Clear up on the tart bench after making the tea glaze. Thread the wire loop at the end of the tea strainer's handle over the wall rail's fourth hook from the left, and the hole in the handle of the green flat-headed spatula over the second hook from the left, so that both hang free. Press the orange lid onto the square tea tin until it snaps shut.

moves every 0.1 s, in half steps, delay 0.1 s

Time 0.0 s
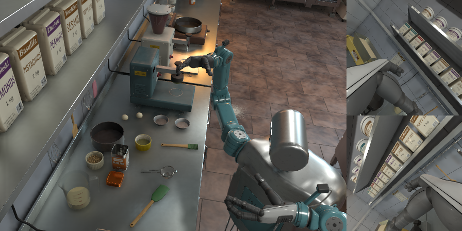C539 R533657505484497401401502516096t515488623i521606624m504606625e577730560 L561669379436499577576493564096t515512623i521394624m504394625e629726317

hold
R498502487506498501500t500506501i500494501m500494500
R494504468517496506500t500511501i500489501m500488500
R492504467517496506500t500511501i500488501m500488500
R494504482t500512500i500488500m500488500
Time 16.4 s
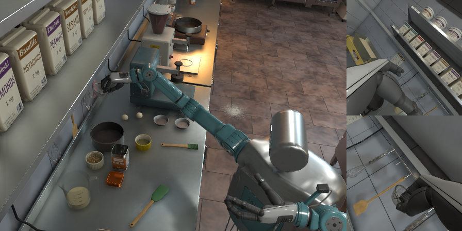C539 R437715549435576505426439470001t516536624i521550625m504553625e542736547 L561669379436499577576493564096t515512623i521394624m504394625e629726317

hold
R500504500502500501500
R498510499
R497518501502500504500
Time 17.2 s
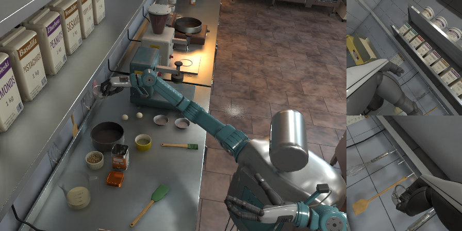C539 R436721549430571507431435467001t516536624i521550625m504553625e544742548 L561669379436499577576493564096t515512623i521394624m504394625e629726317

R473548509514500532500e519540500
R469548512514500534500e510536495
R467544515514500534500
R464542518515502533500
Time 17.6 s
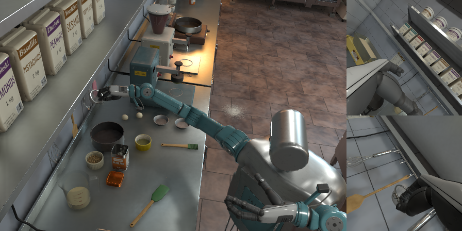C539 R430730551416553513447425460001t516536624i521550625m504553625e547751548 L561669379436499577576493564096t515512623i521394624m504394625e629725317

R459536517515502533500
R458532514515502533500e441542431
R459524513515500530500e435514430
R464518513516500528500
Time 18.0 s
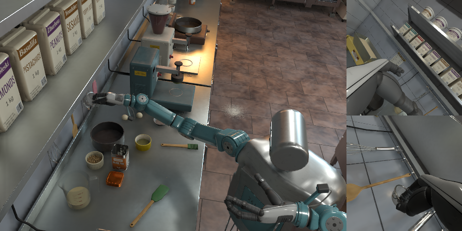C539 R421738556406530518465419453001t516536624i521550625m504553625e539761537 L561669379436499577576493564096t515512623i521394624m504394625e629726317

R469512509512500523500
R478506505508502517500
hold
R496500502502500504500
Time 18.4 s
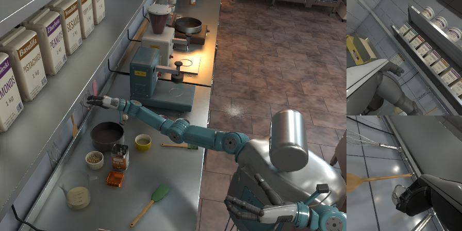C539 R415740558403512520479418446001t516536624i521550625m504553625e526754527 L561669379436499577576493564096t515512623i521394624m504394625e629726317

R499500502500500500500
hold
hold
R500504500t503511496i500502500m500498499
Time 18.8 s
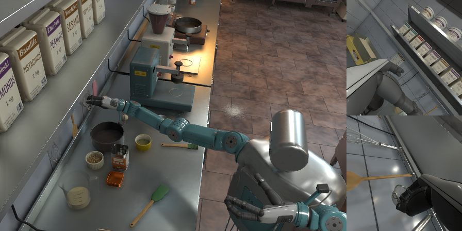C539 R414740558403511520480418446001t516536624i521550625m504553625e526752526 L561669379436499577576493564096t515512623i521394624m504394625e629726317

R500508500t501505499i500499500m500499500
R508504498t500499500i500499500m500501500
R520498494i500501500
R533494488t500498500m500502500
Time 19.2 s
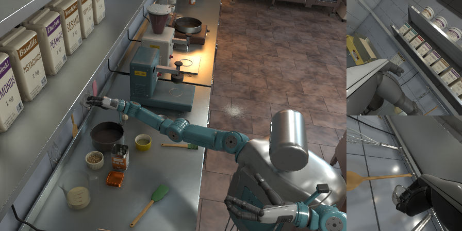C539 R415741558403511520479418446003t516535624i521551626m504554626e526754526 L561669379436499577576493564096t515512623i521394624m504394625e629726317

R542494486t500498500i500502501m500502500
R553494483t500496500i500505501m500504500
R560496483t500491500i500516499m500510500
R553498486t500491500i500517497m500511499e557542521
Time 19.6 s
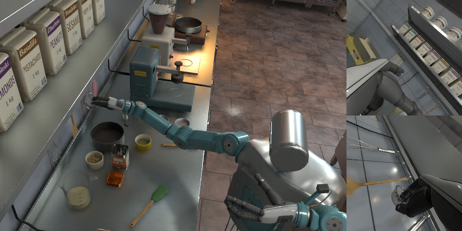C539 R423739555403511520479418446010t515532624i521556627m504558626e536768529 L561669379436499577576493564096t515512623i521394624m504394625e629726317

R540504489t500495500i499516496m500508498
R522502495t500499500i500508496m500505498
Rt500501500i500501497
Ri501496499m501497499
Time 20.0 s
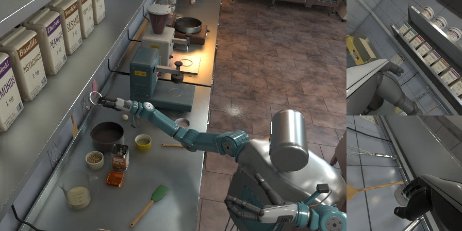C539 R432738553403511520479418446036t515525624i520578624m504573626e545774532 L561669379436499577576493564096t515512623i521394624m504394625e629726317

R501504498i501493500m501495499
Ri501491500m501494499
Ri501490500m500494499
Rt499499500i500493502m500495500
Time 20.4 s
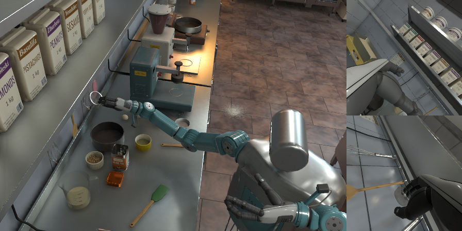C539 R432738553403511520479418446034t515525624i521576624m505572625e545774532 L561669379436499577576493564096t515512623i521394624m504394625e629726317

Rt499491502i499503504m500489495
Rt499478502i498516503m500479479
Rt500470499i496527498m501473459
Rt501472497i496525496m503477455
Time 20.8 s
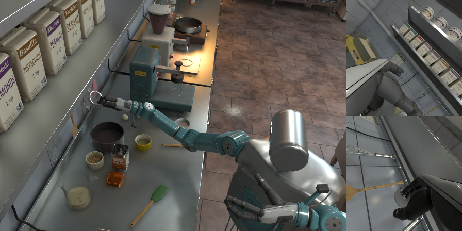C539 R432738553403511520480418446043t514516626i520581628m503567622e545774532 L561669379436499577576493564096t515512623i521394624m504394625e629726317

Rm504479463
Rm503482466
Rt500497499m503483465
Rm502483463
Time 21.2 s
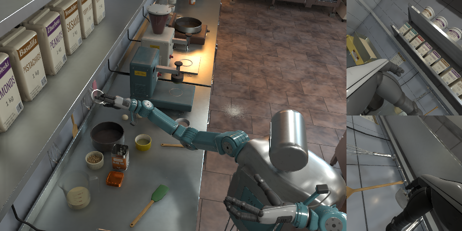C539 R430735553403511520479418446079t515489623i516605624m504561607e544772533 L561670379436499577576493564096t515512623i521394624m504394625e629726317

Rm502484460
R518532494t500507501i500498500
R527546483504496500500t500512502i499493502m502484465
R539564470509490501500t500514500i499488501m502483467
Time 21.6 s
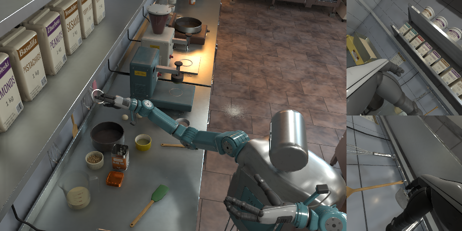C539 R430735553403511520479419446076t515492624i516604624m504561607e544772533 L561670379436499577576493564096t515512623i521394624m504394625e629726317

R502496504500500500500t500501500i500497501m502481467
Rt500495500m504475457
Ri500504500m503483458
Rm501491467
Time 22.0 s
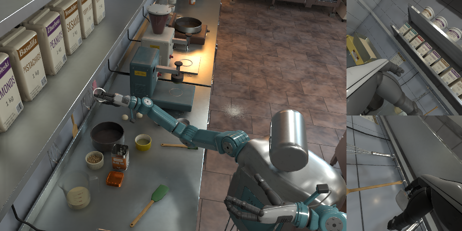C539 R429733553403513520478419445065t515495624i515599625m505550590e543769534 L561670379436499577576493564096t515512623i521394624m504394625e629726317

Rm500498491
Rm500499503
R498500499499500502500m500500505
Rm500500505
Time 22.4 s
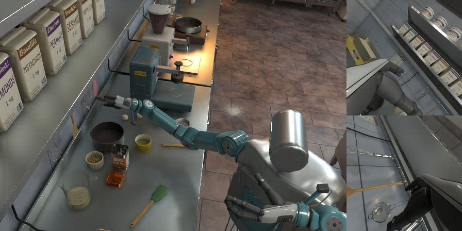C539 R431735553403512520479419445063t515494625i515600626m506544570e544772533 L561669379436499577576493564096t515512623i521394624m504394625e629725317

hold
hold
hold
hold
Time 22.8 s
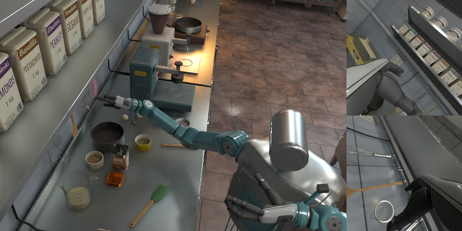C539 R431735553403511520480419445063t515494625i515600626m506544574e544772533 L561669379436499577576493564096t515512623i521394624m504394625e629725317

hold
hold
hold
R508506491503496499500
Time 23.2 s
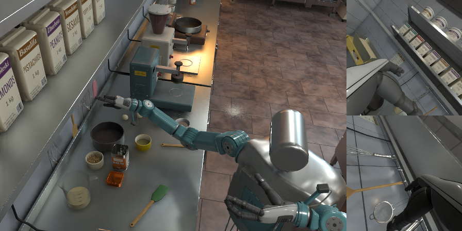C539 R431735553403511520480419445063t515494625i515600626m506544574e544772533 L561669379436499577576493564096t515512623i521394624m504394625e629726317

R516512477507490497500t500506500i500495500
R527520463512482496500t500510499i500489498e528510515
R537526450518476494500t500511496i500490496e536512517
R546536439520472494500t500510490i500490489e538514514
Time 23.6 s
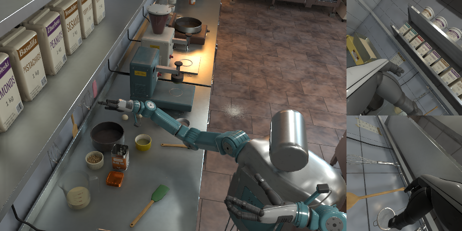C539 R435738546401513511483423438051t515502624i515590625m506544574e547774534 L561669379436499577576493564096t515512623i521394624m504394625e629726317

R552540431521468492500t501512483i501489483e539514512
R555542426523464493500t501509486i501490487e536512510
R555544426523464493500t500511491i501490493e531510510
R554544427523464493500t499503499i499501500
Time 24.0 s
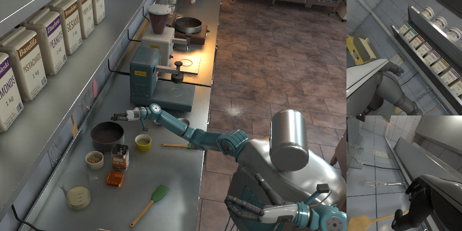C539 R446747531402518490496435424030t517516608i516577608m506544574e556777537 L561669379436499577576493564096t515512623i521394624m504394625e629726317

R554546427526464492500t500504499i501497499m500500499
R552546426525466494500t501503499i501495499m500500501
R552548426525466494500t501504499i501494499e520500510
R550546425525466494500m500500501e516496512
